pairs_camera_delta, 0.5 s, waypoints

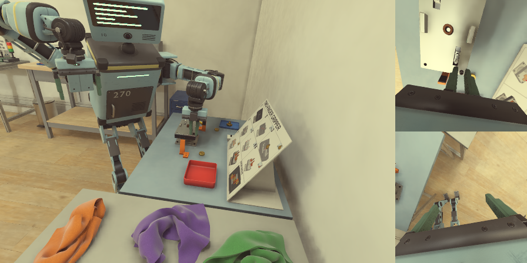R -423 -137 744, -6 89 44, -80 22 -56, 110. L -19 4 979, -6 89 45, 99 12 -10, 16. Base. Camera 531, 7 -89 -45

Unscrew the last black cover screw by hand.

R: position x=+0 y=-1 z=+0 rotation rx=+0.1 ry=+0.0 rz=+0.1 | L: position x=+0 y=+0 z=+0 rotation rx=+4.2 ry=-59.7 rz=-29.6 grip=-16 | base forward=+0 left=+0 turn_left=+0.0
